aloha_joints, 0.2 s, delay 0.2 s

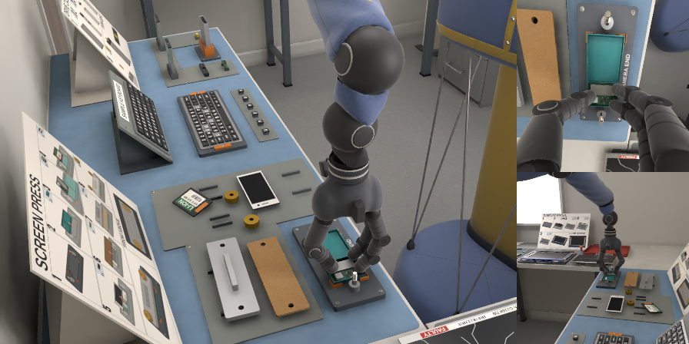R joints 98 -9 -113 71 -70 15 5, 780 263 38, 0 -2 -100, -97 24 0, 23, tips 0 -23 176, 15 23 178, -15 22 178. Torso joints 681. Camera 1212 802 703, -38 -73 -57, -86 50 -7
[1.718, -0.163, -1.972, 1.237, -1.228, 0.270, 0.091, 0.15, 0.000, -0.023, 0.176, 0.015, 0.023, 0.178, -0.015, 0.022, 0.178, 0.681]

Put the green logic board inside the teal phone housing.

[1.724, -0.160, -1.968, 1.241, -1.230, 0.270, 0.093, 0.18, 0.000, -0.025, 0.177, 0.015, 0.024, 0.178, -0.015, 0.023, 0.178, 0.681]
